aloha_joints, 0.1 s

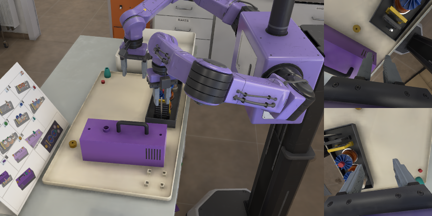R joints 112 40 69 100 76 98 -52, 505 -151 1031, 0 0 -100, 98 -21 0, 67. L joints 117 24 70 111 85 89 -23, 407 23 1031, 0 0 -100, -97 -24 0, 28. Torso joints 786. Base. Camera 460 975 1742, -5 -79 -62, -100 4 2
[2.038, 0.419, 1.230, 1.929, 1.475, 1.558, -0.399, 0.30, 1.957, 0.694, 1.212, 1.749, 1.325, 1.705, -0.899, 0.71, 0.786, 0.000, 0.000, 0.000]

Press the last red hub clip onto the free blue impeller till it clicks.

[2.038, 0.419, 1.230, 1.929, 1.475, 1.558, -0.400, 0.30, 1.957, 0.694, 1.212, 1.749, 1.325, 1.704, -0.900, 0.71, 0.786, 0.000, 0.000, -0.001]
